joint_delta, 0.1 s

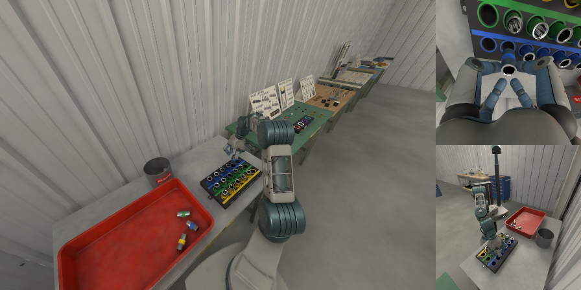R joints 59 -39 34 85 -19 51 -79, 624 -228 927, 21 15 -97, 24 95 20, 29, tips 0 -29 157, 31 0 157, 0 19 153, -17 0 152. Torso joints 578. Base. Camera 19 129 1562, 72 -31 -63, -39 -92 0

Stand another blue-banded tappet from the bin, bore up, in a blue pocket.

R504492509516514473488485t500508497i486500494m500500500r500500500 B500500500
